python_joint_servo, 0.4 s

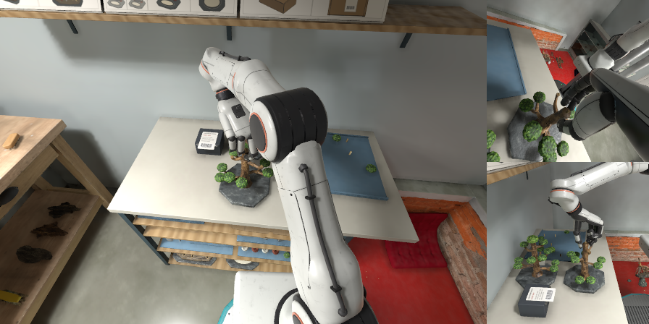R joints -24 38 69 -61 141 114, 561 168 224, 0 0 -100, -82 -57 0, 31, tips 21 40 177, 34 92 178, 9 93 178, -14 57 94, -30 56 84. Torso joints 573. Base. Camera 20 160 786, 65 2 -76, 3 -100 0
arm.servo_j([-0.410, 0.659, 1.208, -1.073, 2.454, 1.987])
arm.gripper.move(0.031)
arm.move_thumb(0.021, 0.040, 0.177)
arm.move_index(0.034, 0.092, 0.178)
arm.move_middle(0.009, 0.093, 0.178)
arm.move_ring(-0.014, 0.057, 0.094)
arm.move_little(-0.030, 0.056, 0.084)
torso.move(0.573)
base.move(0.000, 0.000, 0.000)

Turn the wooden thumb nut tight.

arm.servo_j([-0.411, 0.661, 1.206, -1.076, 2.459, 1.989])
arm.gripper.move(0.017)
arm.move_thumb(0.021, 0.046, 0.177)
arm.move_index(0.034, 0.087, 0.178)
arm.move_middle(0.009, 0.087, 0.178)
arm.move_ring(-0.014, 0.057, 0.093)
